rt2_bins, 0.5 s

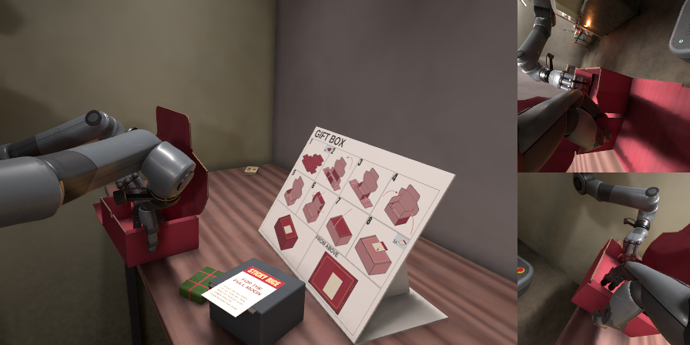R 572 -112 50, -2 6 -100, 0 100 6, 52, tips 17 23 124, 28 90 125, 6 93 125, -17 94 121. L 619 136 43, 47 -16 -87, 31 95 0, 0, tips 15 -39 123, 24 -54 125, 6 -51 124, -13 -47 119. Base. Camera 402 -856 429, 49 82 -29, 86 -51 2

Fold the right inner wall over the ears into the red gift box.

0 130 130 126 125 126 135 132 128 131 127 128 123 128 128 125 128 128 128 128 128 128 128 128 128 128 255 128 128 128 128 128 128 128 128 128 128 128 128 128 128 128
